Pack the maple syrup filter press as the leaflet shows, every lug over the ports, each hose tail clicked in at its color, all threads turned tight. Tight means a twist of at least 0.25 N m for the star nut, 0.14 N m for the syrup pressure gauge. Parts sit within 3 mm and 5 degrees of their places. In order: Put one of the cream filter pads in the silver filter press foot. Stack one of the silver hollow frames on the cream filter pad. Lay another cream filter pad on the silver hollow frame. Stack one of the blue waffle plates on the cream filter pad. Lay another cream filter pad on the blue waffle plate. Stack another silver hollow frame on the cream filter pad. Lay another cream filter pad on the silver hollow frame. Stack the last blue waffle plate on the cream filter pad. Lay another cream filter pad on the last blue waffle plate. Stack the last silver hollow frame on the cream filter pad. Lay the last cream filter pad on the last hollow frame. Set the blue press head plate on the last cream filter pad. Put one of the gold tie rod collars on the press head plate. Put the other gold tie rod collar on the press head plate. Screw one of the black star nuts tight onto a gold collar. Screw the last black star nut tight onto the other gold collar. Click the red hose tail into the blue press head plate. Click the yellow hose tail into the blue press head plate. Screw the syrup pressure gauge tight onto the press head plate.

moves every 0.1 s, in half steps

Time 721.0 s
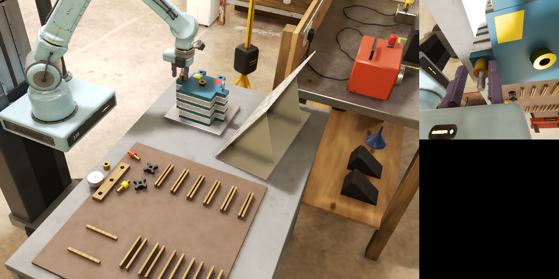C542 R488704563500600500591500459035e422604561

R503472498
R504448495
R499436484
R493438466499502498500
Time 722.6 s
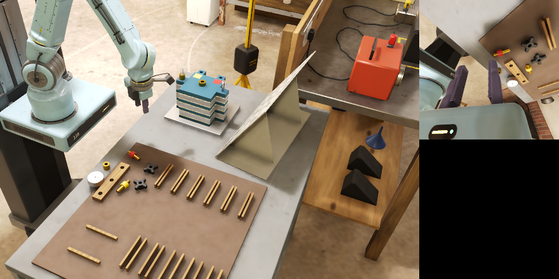C542 R457703507503600502561500421035e407596541

R443552439502528499500
R449546449501526502500
R447548448499528503500
R439558439498534501500
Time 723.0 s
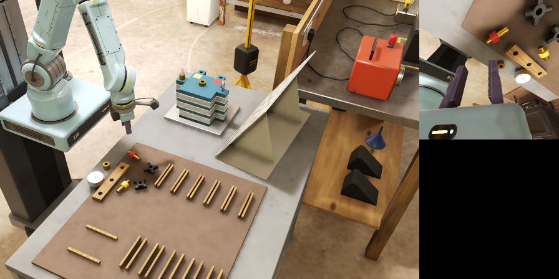C542 R445714495503600502542501409035e411598534

R434560435498538501500
R431560435498540504500
R438554442499536506500
R450544453498528504500
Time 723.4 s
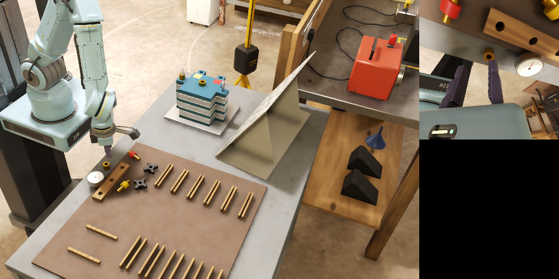C542 R431727481500600501515500401035e417604520

R471524473498516501500
hold
hold
hold
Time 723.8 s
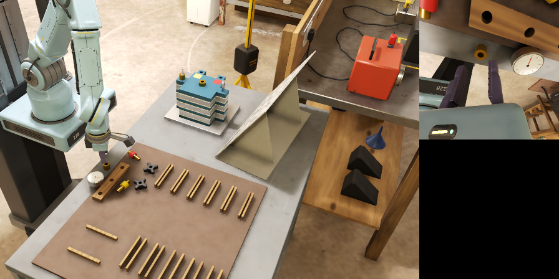C542 R428729479500600500511500401035e417606516

R501518502
R501536502
R501540502
R501534502
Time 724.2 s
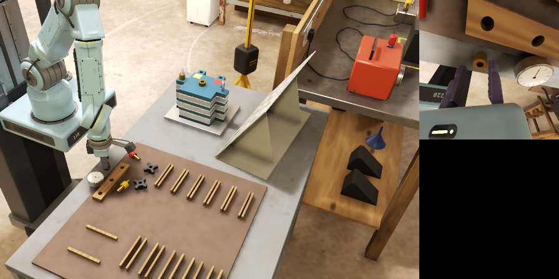C542 R429736479500600500511500401035e420609511

R501528502
R500524500
R499514498
hold
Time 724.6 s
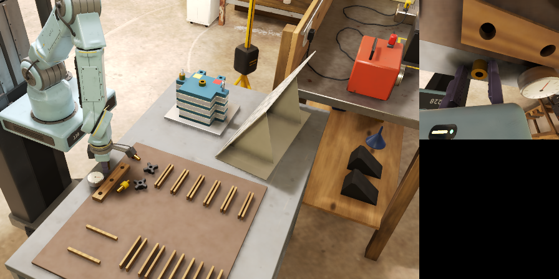C542 R429740479500600500511500401035e421613507

R500500500
hold
R500500500500500500465
hold
hold
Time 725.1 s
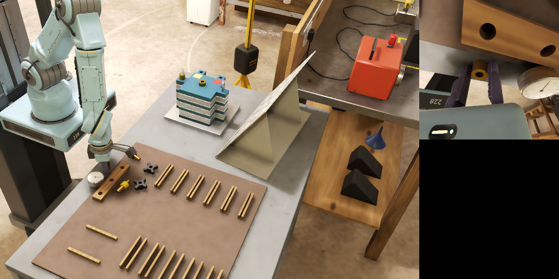C542 R429740479500600500511500401023e421613507

hold
hold
hold
R500494500
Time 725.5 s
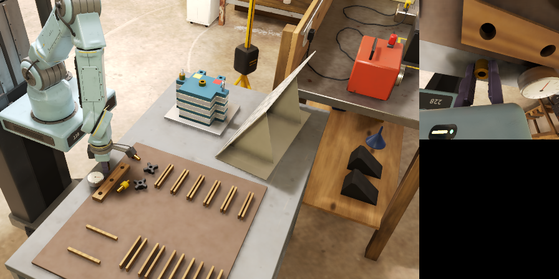C542 R429740479500600500511500401019e421613507

R503470501
R507444503
R518430510503496501500
R530430519503494501500e481466564
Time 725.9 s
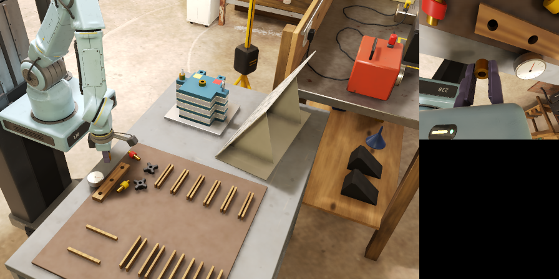C542 R431728481500600501513501401019e419607517

R551424529502490499500
R568416540503486498500
R578422550504482500500
R584434551504480500500
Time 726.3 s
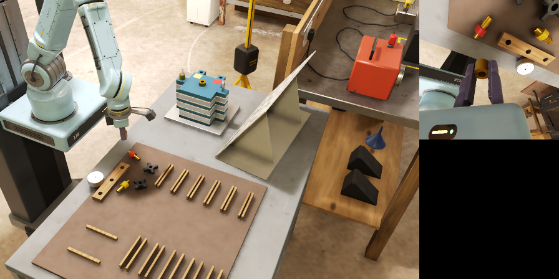C542 R447710490501600504524503403019e414600532

R581448551504480500500
R575462548503480498500
R578464550503480498500
R585464558503478498500
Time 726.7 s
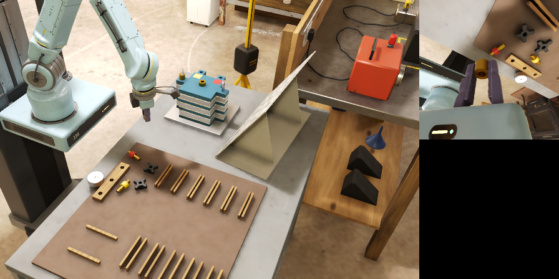C542 R464701501501600506539505408019e414599539

R590464562502476499500
R594462564500476500500
R597464565500476500500
R595466566500476500500
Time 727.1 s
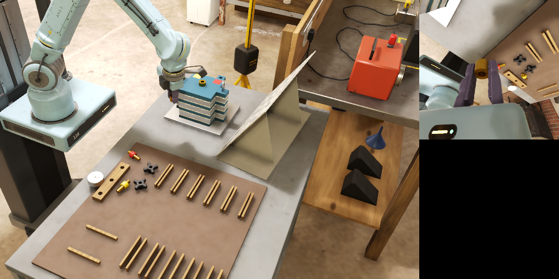C542 R485693516500600507555506417019e420602544

R581472558499480498500
R569478551497484499500
R577478556497482499500
R590482564497480499500
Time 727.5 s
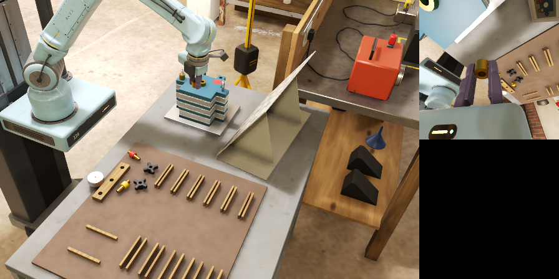C542 R502687528499600505566504425019e428607549

R596488570494480499500
R596496570494480499500
R585504565494482499500
R568510552496486498500
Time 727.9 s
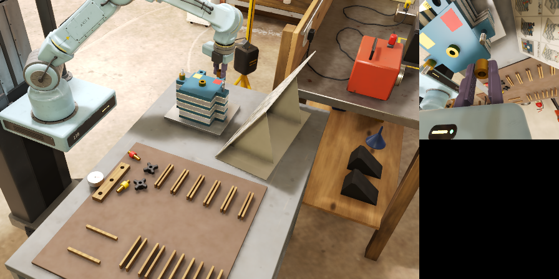C542 R522687543499600501576501435019e442619555

R537506529498492497500
hold
hold
R499500498
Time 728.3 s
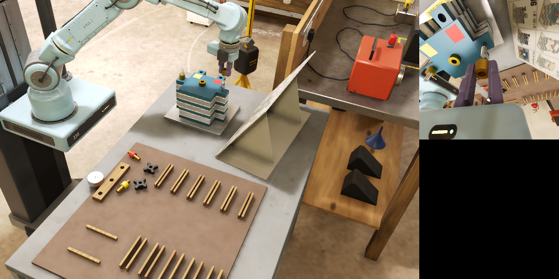C542 R525687546500600500578500437019e445623556

hold
hold
hold
R501500497
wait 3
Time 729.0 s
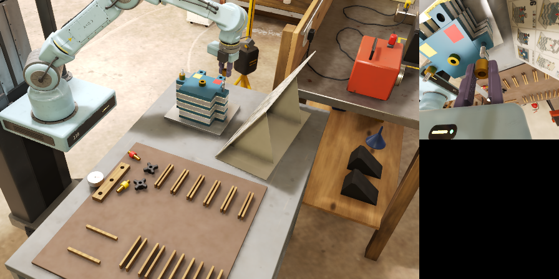C542 R525688545500600500578500437019e445623556

R496512500
R494524501
R496522500
R500514500
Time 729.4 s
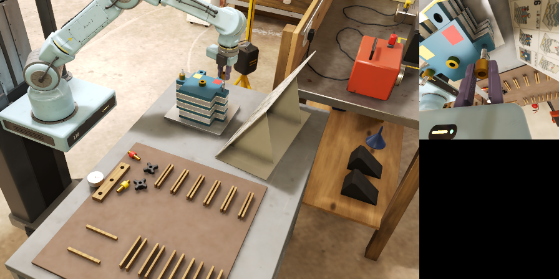C542 R524691545500600500578500437019e445623556

R500510500
R500510500
R500512500
R500514500
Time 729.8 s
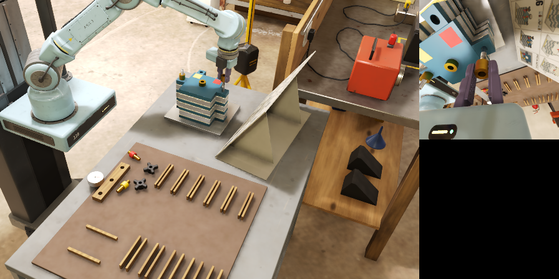C542 R524694545500600500578500437019e445623556

hold
R500502500
hold
hold
R500524500
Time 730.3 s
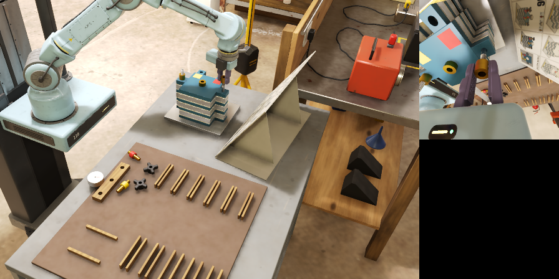C542 R524695545500600500578500437019e446624557

R500546500
R500548500
R497532499
R500516500
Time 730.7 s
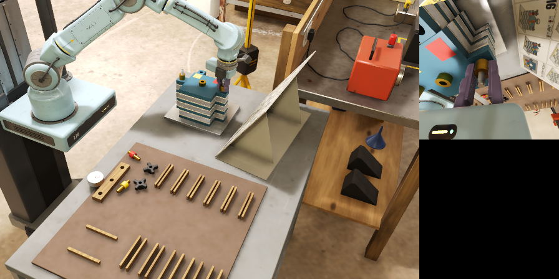C542 R524704545500600500578500437019e448626557

R500506500
hold
hold
R499502498500500500522
hold
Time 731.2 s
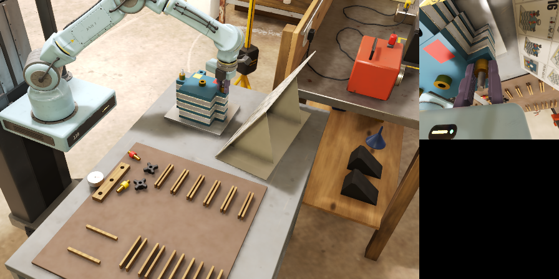C542 R524705545500600500578500437023e448626557

R500500500
hold
hold
hold
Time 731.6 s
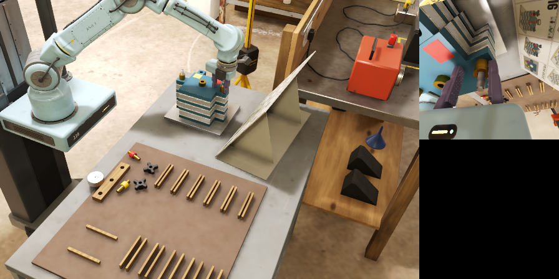C542 R524705545500600500578500437041e448626557

R502486499
R503462498
R503442489
R499434479
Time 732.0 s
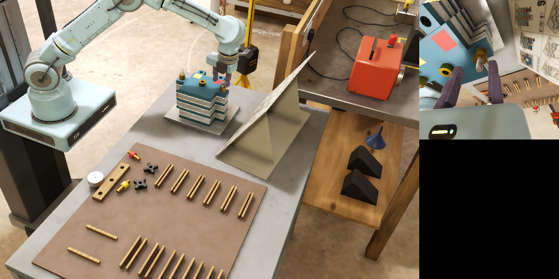C542 R524695544500600500578500437041e446624556

R489434460500498500500
R475440438500496500500
R464454416502496499500
R454474406502494499500
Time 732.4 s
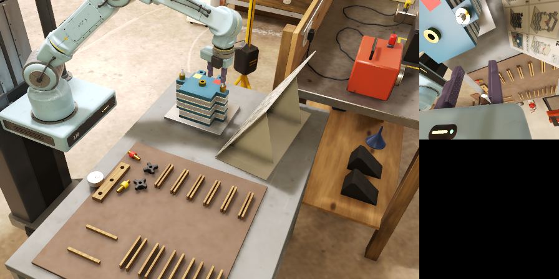C542 R518684528501600501579500439041e441618549

R445496405500492500500
R444516417501492502500
R447530430501494502500
R448538436499494503500
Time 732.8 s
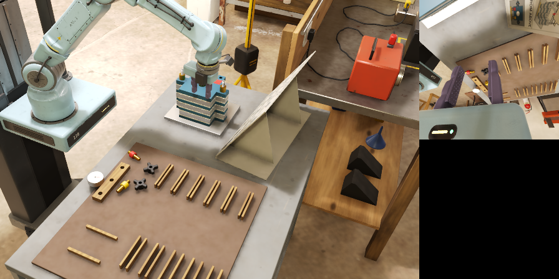C542 R506688511500600501583501444041e435612541

R443546434499492503500
R435556430501490502500
R434558432500490500500
R439560439498490501500
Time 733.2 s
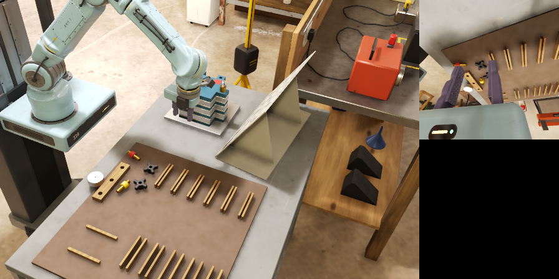C542 R492700496499600501587501450041e431611533

R444560448498490501500
R448558455500490500500
R445560457500490500500e492506458
R437570452497488499500
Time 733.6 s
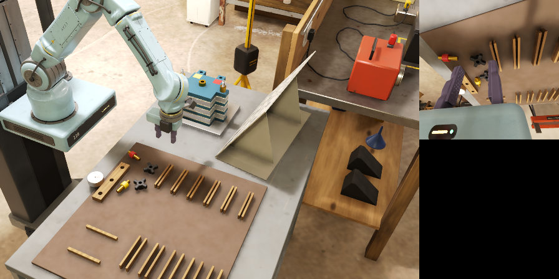C542 R480714485499600501591501458041e430612525

R437570452499488498500
R444562459500488500500
R461542472500492500500
R484518489
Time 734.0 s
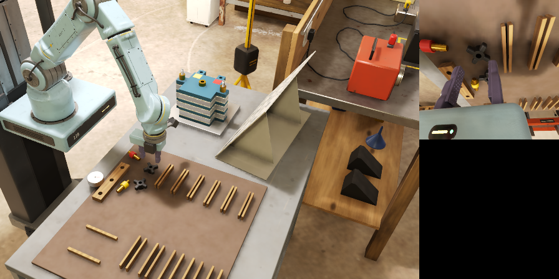C542 R469726477500600500593500464041e429615516

hold
hold
R500500500
R499510498
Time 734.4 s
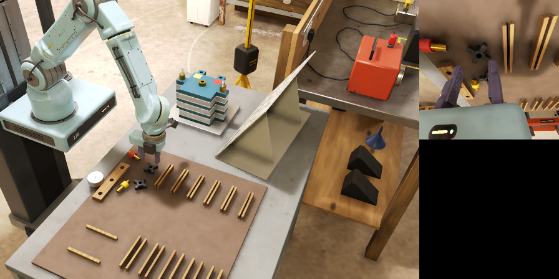C542 R470726477500600500593500464041e430615515

R499528498
R500536500500498500500
R498536501
R498532501
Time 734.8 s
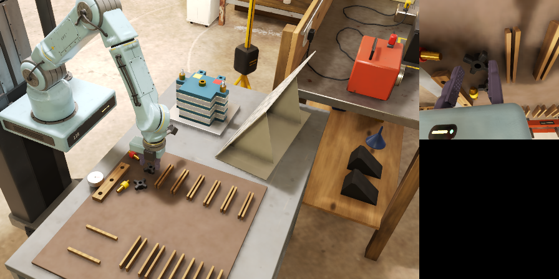C542 R469734477500600500594500465041e433618513

R499526498
R499518498
R500508500
hold
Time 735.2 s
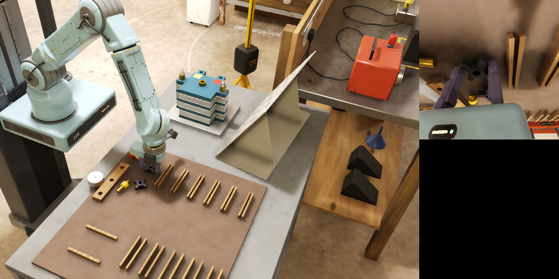C542 R469737477500600500594500465041e434621511

hold
hold
R500500500500500500460
hold
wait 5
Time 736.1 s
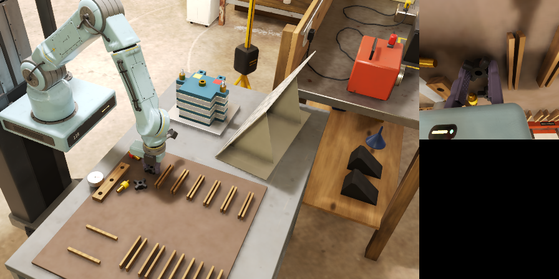C542 R469737477500600500594500465029e434621511

hold
hold
hold
R500484500
